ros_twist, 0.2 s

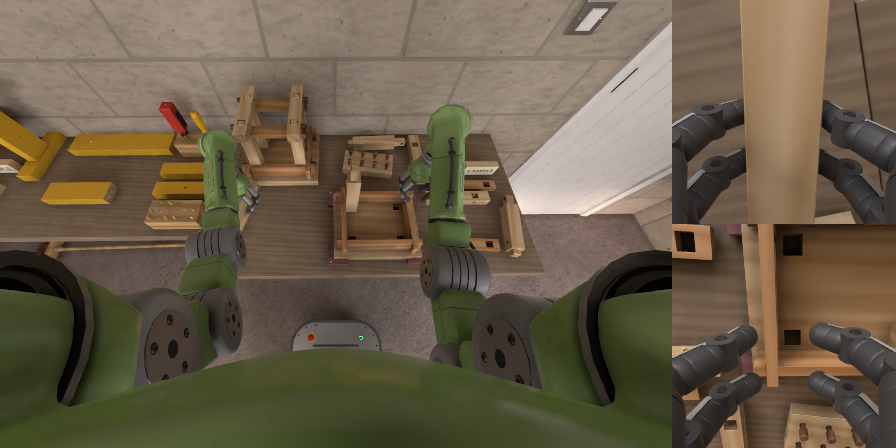R 520 -236 198, -2 0 -100, -3 100 0, 32, tips 18 -24 147, 18 24 146, -18 24 147, -18 -24 147. L 549 326 78, -14 3 -99, 26 97 -1, 35, tips 19 25 146, 18 -26 146, -18 -26 146, -18 25 146. Base. Head 0 63. Camera 110 6 818, 44 0 -90, 0 -100 0

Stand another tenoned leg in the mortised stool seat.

right_twist: {linear: {x: -0.007, y: -0.004, z: 0.004}, angular: {x: 0.00, y: 0.00, z: 0.00}}
right_gripper: {position: 0.032}
right_thumb: {thumb_x: 0.000, thumb_y: 0.000, thumb_z: 0.000}
right_index: {index_x: 0.000, index_y: 0.000, index_z: 0.000}
right_middle: {middle_x: 0.000, middle_y: 0.000, middle_z: 0.000}
right_ring: {ring_x: 0.000, ring_y: 0.000, ring_z: 0.000}
left_twist: {linear: {x: -0.006, y: -0.003, z: 0.005}, angular: {x: 0.00, y: 0.00, z: 0.00}}
left_gripper: {position: 0.021}
left_thumb: {thumb_x: 0.000, thumb_y: 0.000, thumb_z: 0.000}
left_index: {index_x: 0.000, index_y: 0.000, index_z: 0.000}
left_middle: {middle_x: 0.000, middle_y: 0.000, middle_z: 0.000}
left_ring: {ring_x: 0.000, ring_y: 0.000, ring_z: 0.000}
cmd_vel: {linear: {x: -0.187, y: -0.076}, angular: {z: 0.00}}
head: {pan: 0.00, tilt: 0.00}
